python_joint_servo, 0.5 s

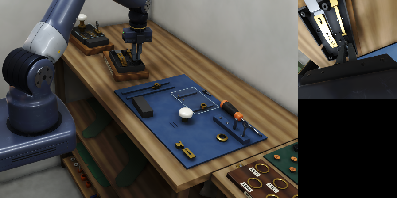R joints -27 51 67 0 62 -52, 545 249 75, -1 0 -100, 98 -19 0, 9. Torso joints 526. Base. Camera -147 -972 755, 45 72 -53, 87 -50 7
arm.servo_j([-0.473, 0.888, 1.175, 0.000, 1.084, -0.910])
arm.gripper.move(0.009)
torso.move(0.526)
base.move(0.000, 0.000, 0.000)

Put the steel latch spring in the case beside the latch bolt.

arm.servo_j([-0.489, 0.916, 1.151, 0.005, 1.075, -0.895])
arm.gripper.move(0.000)
